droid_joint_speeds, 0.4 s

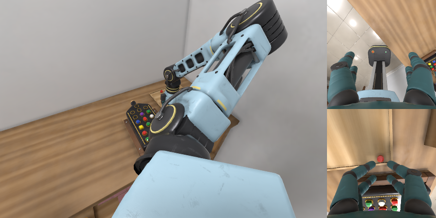R joints 45 135 -92 114 -66 46 21, 148 -578 51, 5 4 -100, -60 80 0, 24, tips 18 -20 131, 19 20 131, -19 20 131, -19 -20 131. L joints 127 3 -99 68 -54 98 -26, 446 -38 347, 0 0 -100, 0 -100 0, 112, tips 19 66 131, 19 -66 131, -19 -66 131, -19 66 131. Torso joints 601. Base. Head -77 44. Camera 70 -83 564, 15 -70 -70, -98 -22 0

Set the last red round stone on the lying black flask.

[0.03, -0.02, -0.02, -0.01, -0.04, 0.00, 0.03, 0.79, 0.000, 0.000, 0.000, 0.000, 0.000, 0.000, 0.000, 0.000, 0.000, 0.000, 0.000, 0.000, 0.00, 0.00, 0.00, 0.00, 0.00, 0.00, 0.00, 0.00, 0.000, 0.000, 0.000, 0.000, 0.000, 0.000, 0.000, 0.000, 0.000, 0.000, 0.000, 0.000, 0.000, 0.000, 0.000, 0.000, 0.00, 0.00]
